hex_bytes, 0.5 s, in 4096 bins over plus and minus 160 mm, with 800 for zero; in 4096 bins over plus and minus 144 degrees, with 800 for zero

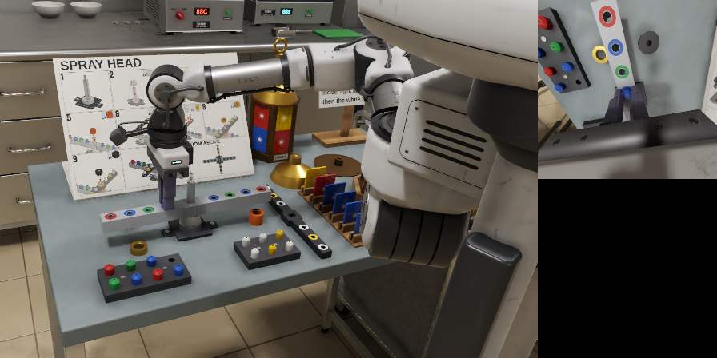R -148 513 869, 0 100 -1, -44 0 90, 15. Base. Camera 590, 4 46 89, 100 -9 0

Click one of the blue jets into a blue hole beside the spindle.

8048037DE800800800FFF800800800
